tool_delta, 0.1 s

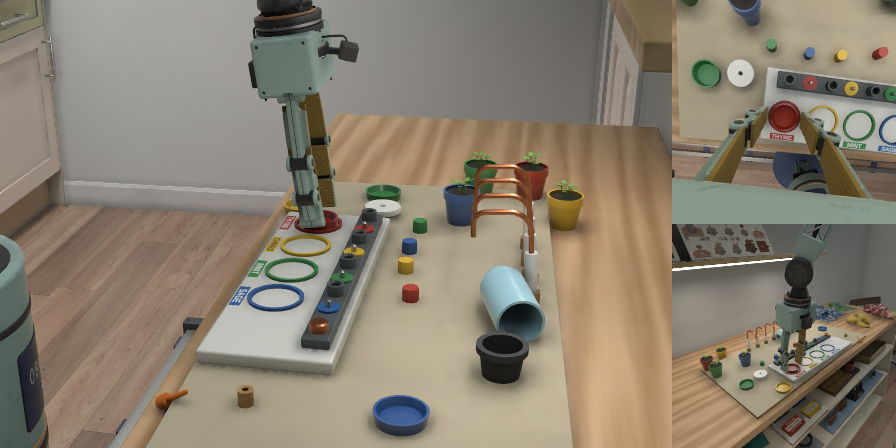R -30 487 1305, 14 99 -3, -21 0 -98, 67. Base. Camera 1412, 0 37 93, 100 1 0

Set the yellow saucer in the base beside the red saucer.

R497492487499500511502 B500500500
